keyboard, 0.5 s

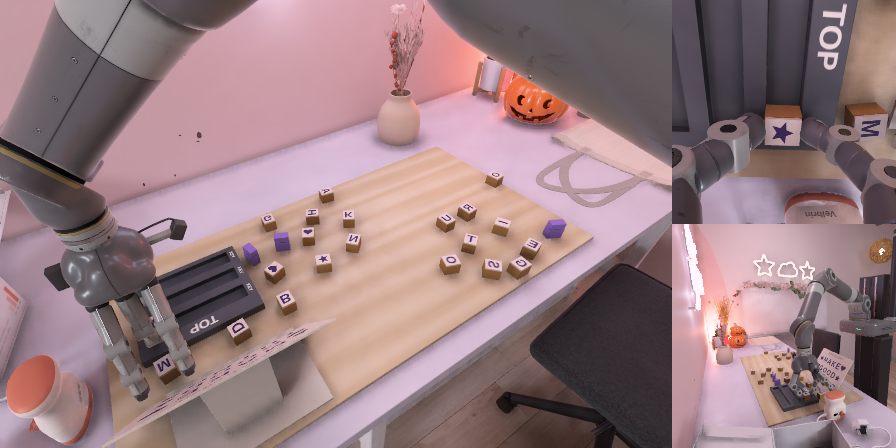R -309 458 308, 2 100 -3, 53 -4 -85, 24, tips 0 -26 176, 30 108 169, 0 22 178, -30 107 170. Base. Camera 510, -3 66 75, 100 5 0

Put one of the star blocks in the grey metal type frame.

> a1 f1 s1 x15 thumb 0 -2 0 middle 0 4 1
